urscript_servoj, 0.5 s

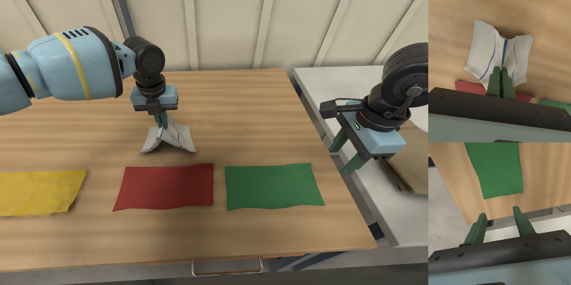R joints 144 62 -121 122 -82 79 -34, 420 -303 961, 0 -1 -100, 100 0 0, 50. L joints 119 20 -105 70 98 -79 49, 606 129 907, 1 0 -100, 1 -100 0, 3. Torso joints 421. Base. Head -3 50. Camera 183 -4 1324, 64 -3 -77, -5 -100 0
servoj([2.5072, 1.0806, -2.1125, 2.1266, -1.4285, 1.3772, -0.5981]) # right
rq_move(139) # right
servoj([2.0829, 0.3441, -1.8267, 1.2199, 1.7101, -1.3721, 0.8594]) # left
rq_move(248) # left
set_torso([0.421])
set_base([0.000, 0.000, 0.0000])
set_head([-0.0500, 0.8808])

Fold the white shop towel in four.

servoj([2.5076, 1.0806, -2.1122, 2.1274, -1.4287, 1.3775, -0.5972]) # right
servoj([2.1746, 0.4152, -1.7741, 1.3599, 1.7426, -1.4662, 0.9256]) # left
rq_move(255) # left
